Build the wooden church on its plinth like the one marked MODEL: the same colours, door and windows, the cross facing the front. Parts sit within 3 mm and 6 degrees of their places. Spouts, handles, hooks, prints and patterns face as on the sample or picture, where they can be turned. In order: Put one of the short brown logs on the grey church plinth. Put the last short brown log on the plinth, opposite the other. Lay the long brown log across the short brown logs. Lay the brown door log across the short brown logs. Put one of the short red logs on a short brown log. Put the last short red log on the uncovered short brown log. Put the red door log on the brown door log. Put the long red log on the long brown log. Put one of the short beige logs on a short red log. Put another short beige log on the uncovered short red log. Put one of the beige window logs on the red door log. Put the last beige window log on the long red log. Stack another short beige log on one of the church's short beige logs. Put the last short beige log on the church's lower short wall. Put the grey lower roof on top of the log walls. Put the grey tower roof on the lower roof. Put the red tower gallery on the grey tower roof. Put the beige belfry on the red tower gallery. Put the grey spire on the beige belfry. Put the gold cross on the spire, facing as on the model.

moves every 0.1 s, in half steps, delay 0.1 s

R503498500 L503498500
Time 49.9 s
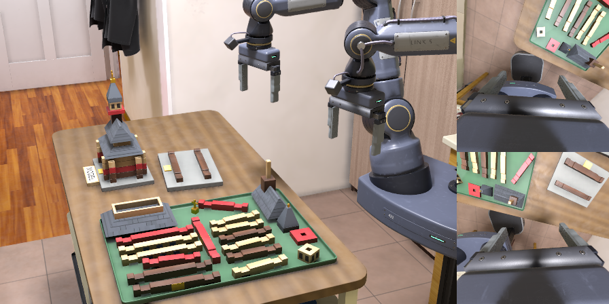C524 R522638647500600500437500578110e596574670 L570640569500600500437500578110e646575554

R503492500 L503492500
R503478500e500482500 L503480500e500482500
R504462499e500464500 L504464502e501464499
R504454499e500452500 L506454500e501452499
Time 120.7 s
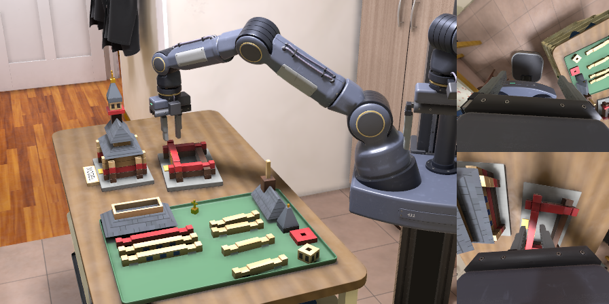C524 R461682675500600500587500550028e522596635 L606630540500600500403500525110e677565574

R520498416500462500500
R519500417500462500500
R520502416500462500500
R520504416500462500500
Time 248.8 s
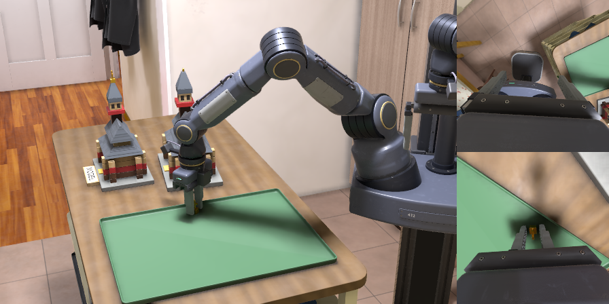C524 R478705613500600500555500584027e533594591 L606631540500600500403500525110e677565574

hold
hold
R501498501500500500473
hold
hold
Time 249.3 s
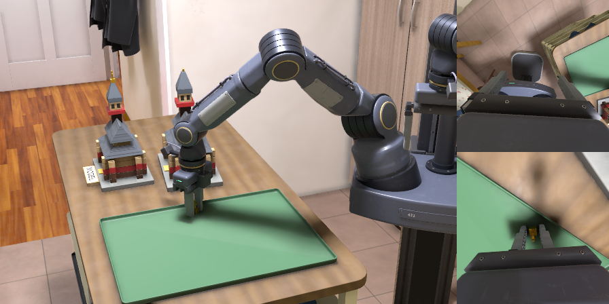C524 R478706613500600500555500584027e532595591 L606630540500600500403500525110e677565574

hold
hold
hold
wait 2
R503484500
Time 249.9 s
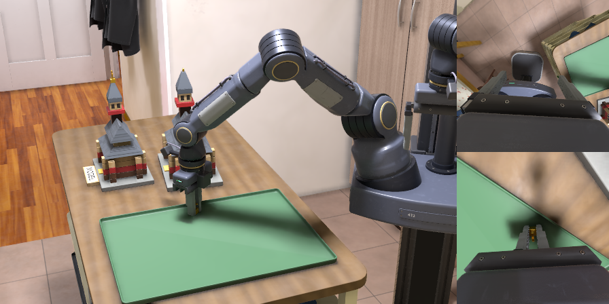C524 R478706613500600500555500584014e532595591 L606630540500600500403500525110e677565574

R503466503
R501438510500504500500
R501416521500506500500e529462514
R497404538500512500500e529460522
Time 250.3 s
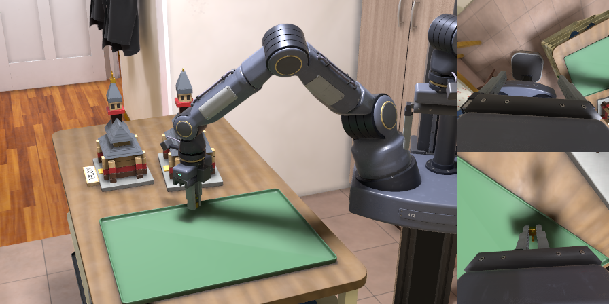C524 R478700613500600500555500583014e535591592 L606631540500600500403500525110e677565574

R497406552499516499500e523464528
R493406563500520500500
R493410566500520500500
R494412571500522500500
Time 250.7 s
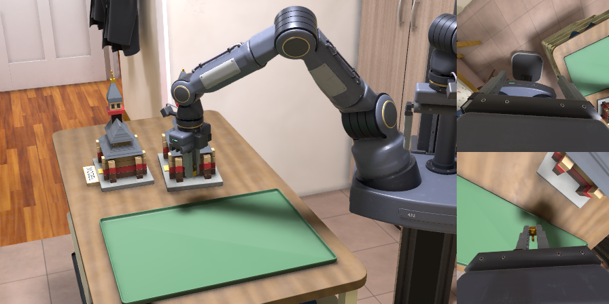C524 R477678624500600500565500576014e541581599 L606630540500600500403500525110e676565574

R494414573500524500500
R493414578500524500500
R491418576500524500500
R491420576500524500500
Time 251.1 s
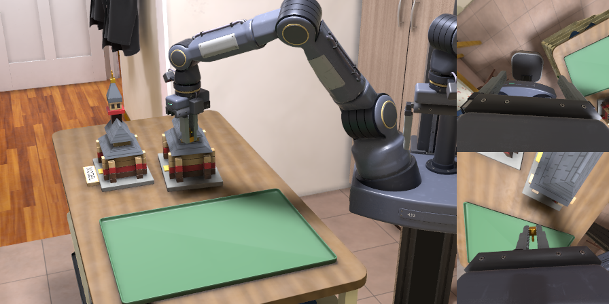C524 R475661639500600500577500564014e542578606 L606630540500600500403500525110e676565574

R493418578500524500500
R494420579500524500500e475514529
R493422580500524500500
R492422583500526500500
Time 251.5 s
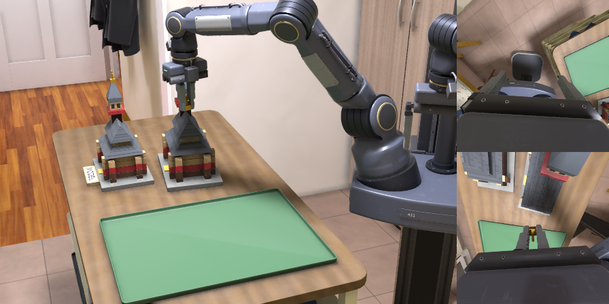C524 R473644655500600500587500550014e537581613 L606631540500600500403500525110e676565574

R492424583500526500500
R492428583500526500500
R491430582501526501500
R491442576501524501500
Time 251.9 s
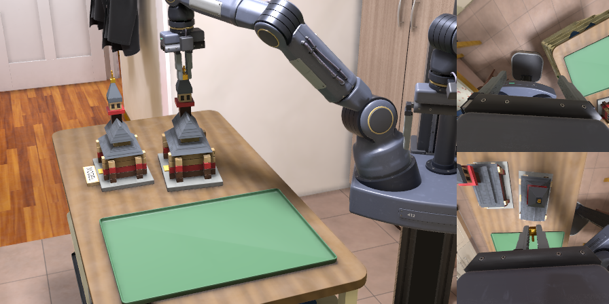C524 R471629672501600500595500532014e529587626 L606630540500600500403500525110e677565574

R495458565499520501500
R497486541499512501500
R502508517
R503514500
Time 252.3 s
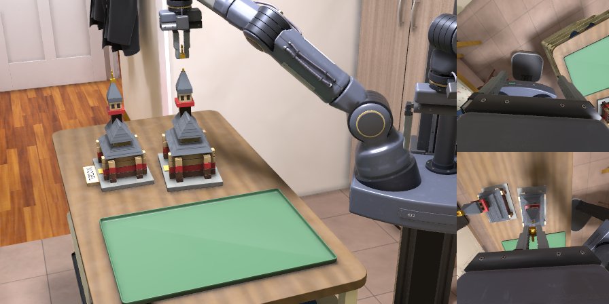C524 R470622683500600500598500521014e526592637 L606630540500600500403500525110e677565574

hold
hold
hold
R501508501
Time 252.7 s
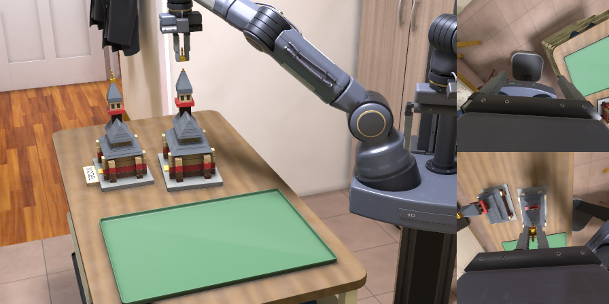C524 R470624683500600500598500521014e526591635 L606630540500600500403500525110e677565574

R503518500
R503520500
R503514500
R503508500
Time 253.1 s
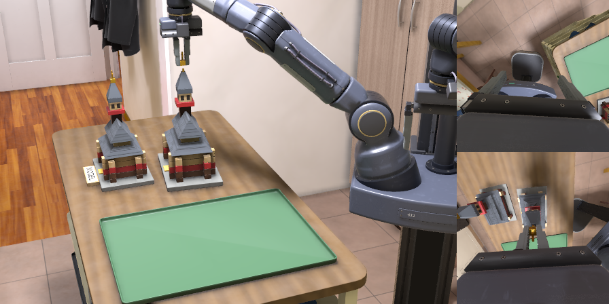C524 R470628683500600500598500521014e526591633 L606630540500600500403500525110e677565574

hold
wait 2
R503500500
R504504499
R506508500
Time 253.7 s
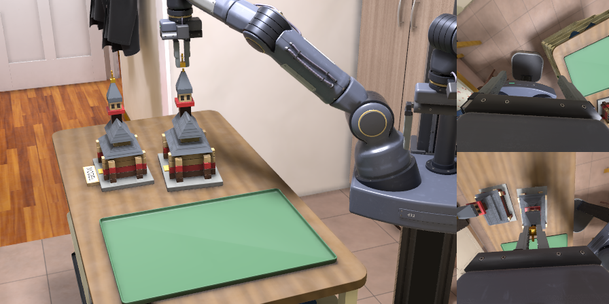C524 R470629683500600500598500521014e526591633 L606630540500600500403500525110e677565574

R504508502
R501506501
hold
hold
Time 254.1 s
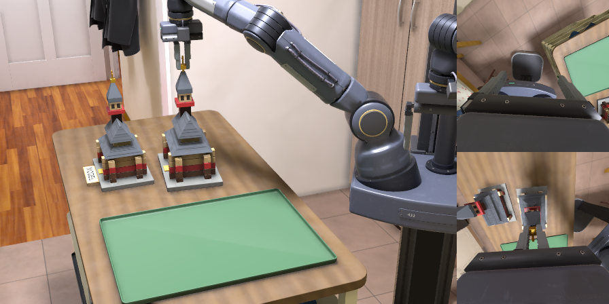C524 R470630683500600500598500521014e526591632 L606630540500600500403500525110e677565574

R503508500
R503512500
R503518500
R501522501
R500520500
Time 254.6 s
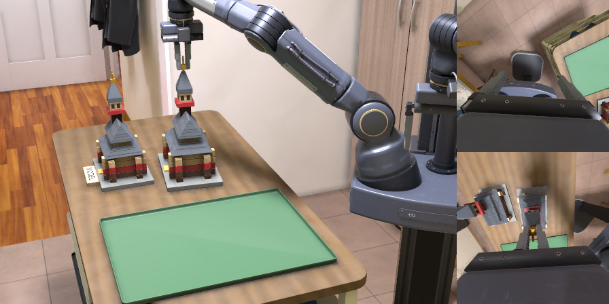C524 R470632683499600500598501521014e526591631 L606631540500600500403500525110e676565574

R503514500
hold
hold
R500514500
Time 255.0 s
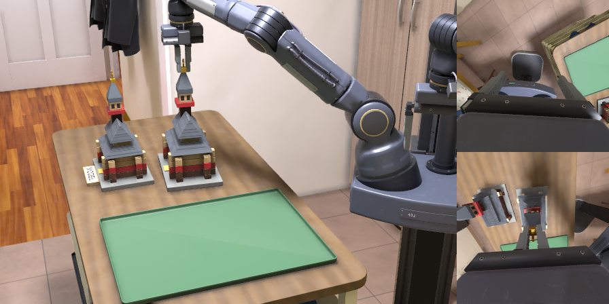C524 R470632683499600500598501521014e526591631 L606631540500600500403500525110e676565574

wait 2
R500508500
R500504500
R500500500
R503498500
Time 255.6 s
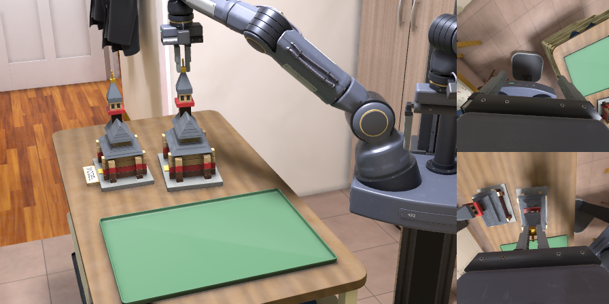C524 R470632683500600500598500521014e526591631 L606631540500600500403500525110e676566574

R503498500
R503498500500500500500
hold
hold
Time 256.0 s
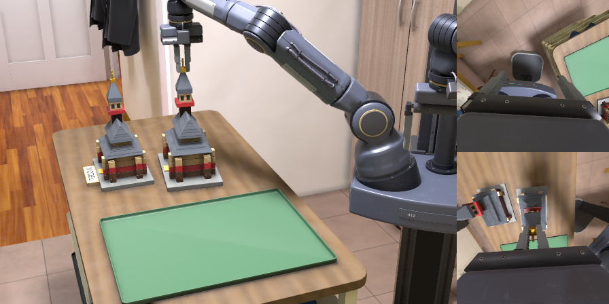C524 R470632683500600500598500521014e526591631 L606630540500600500403500525110e677565574

R504498502500500500513
hold
hold
hold
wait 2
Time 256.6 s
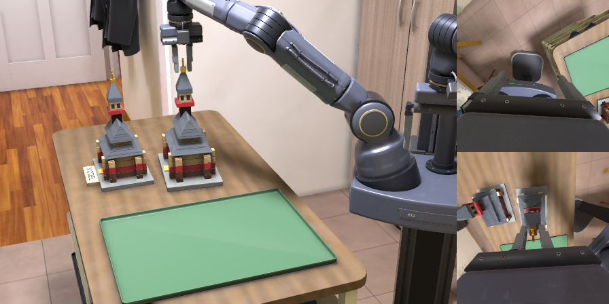C524 R470632683500600500598500521027e526591631 L606630540500600500403500525110e677565574

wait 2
R503482500500500500533
R503466500
R511446498
R523436492e510490507
